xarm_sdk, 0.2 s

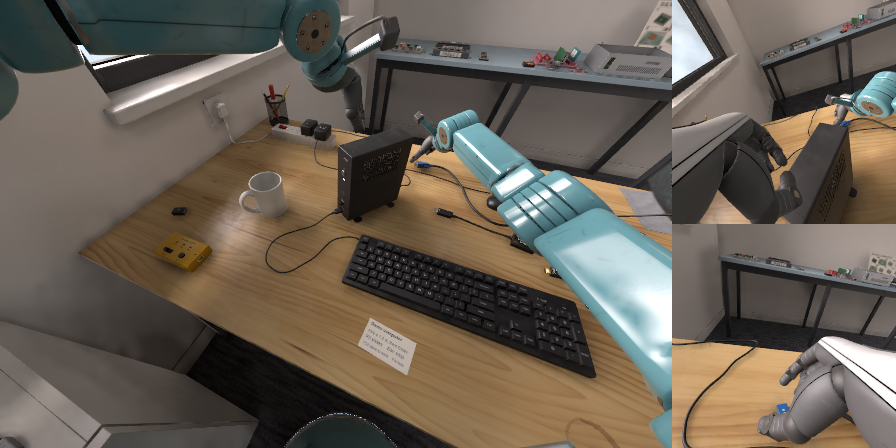R 837 -341 39, 39 32 -86, 65 -76 1, 29, tips 15 17 125, 15 77 125, 6 44 74. L 643 -101 236, -3 -35 -94, -99 15 -2, 2, tips 18 -34 106, 19 -60 108, 7 -43 74. Base. Camera 222 -8 442, 65 -7 -76, -10 -99 0
right.set_servo_cartesian([837.2, -341.4, 38.5, 179.6, -30.3, 40.4])
right.set_gripper_position(253)
right.move_thumb(15.2, 16.8, 124.7)
right.move_index(15.2, 77.1, 125.4)
right.move_middle(6.3, 43.5, 73.9)
left.set_servo_cartesian([643.1, -100.8, 235.7, -178.8, -20.5, -99.0])
left.set_gripper_position(21)
left.move_thumb(17.8, -34.3, 106.0)
left.move_index(18.7, -60.1, 107.9)
left.move_middle(6.5, -43.3, 74.1)
base.move(0.0, 0.0, 0.0)

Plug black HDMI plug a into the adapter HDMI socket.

right.set_servo_cartesian([819.5, -346.6, 70.5, 179.7, -30.3, 40.4])
right.set_gripper_position(261)
right.move_thumb(15.4, 16.5, 124.6)
right.move_index(15.5, 78.0, 125.6)
right.move_middle(6.3, 43.6, 74.5)
left.set_servo_cartesian([643.2, -101.2, 235.4, -178.8, -20.4, -99.0])
left.set_gripper_position(17)
left.move_thumb(17.3, -34.7, 105.9)
left.move_index(18.7, -60.2, 107.9)
left.move_middle(6.5, -43.3, 74.2)
base.move(-0.1, -0.1, 0.0)
